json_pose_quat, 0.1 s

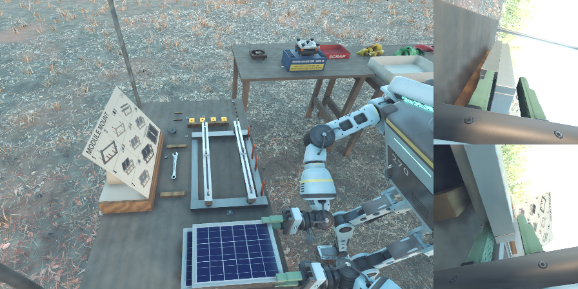R 640 72 863, 100 -1 -1, 1 1 100, 35. L 638 259 863, 100 -1 0, 0 0 100, 35. Base. Camera 841 470 1643, -5 -73 -69, -100 8 0
{"right": {"position": [0.640, 0.072, 0.863], "rotation": [0.503, 0.504, 0.500, 0.493], "gripper": 0.035}, "left": {"position": [0.638, 0.259, 0.863], "rotation": [0.502, 0.502, 0.497, 0.500], "gripper": 0.035}, "base": [0.000, 0.000, 0.000]}

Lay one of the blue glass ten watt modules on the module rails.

{"right": {"position": [0.639, 0.073, 0.863], "gripper": 0.000}, "left": {"position": [0.637, 0.259, 0.863], "gripper": 0.000}}
